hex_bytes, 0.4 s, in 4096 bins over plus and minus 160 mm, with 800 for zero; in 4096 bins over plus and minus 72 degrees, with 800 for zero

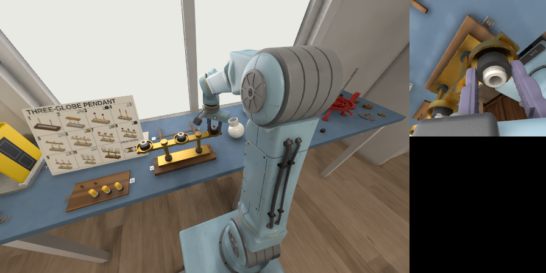R 25 396 482, 0 100 0, 92 0 -38, 37. Base. Camera 1429, 0 69 72, 100 0 0

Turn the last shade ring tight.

8AC83F803802805D05C12800800800
